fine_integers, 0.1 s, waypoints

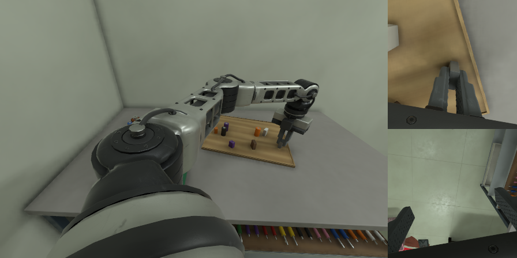R 353 -196 374, 0 0 -100, 0 100 0, 110. L 547 425 36, 0 1 -100, 38 -92 0, 11. Base. Head 72 33. Camera 68 85 407, 26 79 -55, 95 -31 0
35260,-19617,37418,-7,31415,10,11000,54731,42489,3577,-30762,-6139,-57,1094,0,0,0,12556,5823

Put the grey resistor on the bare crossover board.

35311,-19663,37436,-7,31415,9,11000,54731,42490,4377,-30764,-6144,-59,0,-3,-2,0,12450,5844
